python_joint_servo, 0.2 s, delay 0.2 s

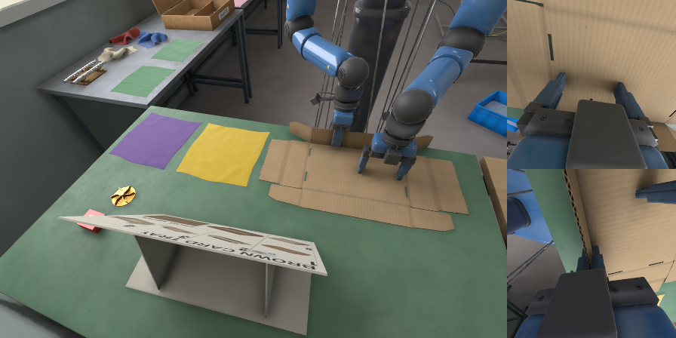R joints -38 -16 111 -4 -90 -55, 304 -61 23, 11 0 -99, 99 5 11, 6. L joints -24 -2 96 0 -94 25, 395 72 15, 1 0 -100, 1 -100 0, 94. Torso joints 751. Base. Camera 911 -94 578, -59 -27 -76, -32 94 -9
right.servo_j([-0.656, -0.280, 1.929, -0.069, -1.564, -0.967])
right.gripper.move(0.006)
left.servo_j([-0.427, -0.028, 1.671, -0.003, -1.636, 0.437])
left.gripper.move(0.094)
torso.move(0.751)
base.move(0.000, 0.000, 0.000)

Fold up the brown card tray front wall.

right.servo_j([-0.658, -0.282, 1.935, -0.070, -1.567, -0.965])
right.gripper.move(0.004)
left.servo_j([-0.425, -0.036, 1.727, 0.001, -1.702, 0.360])
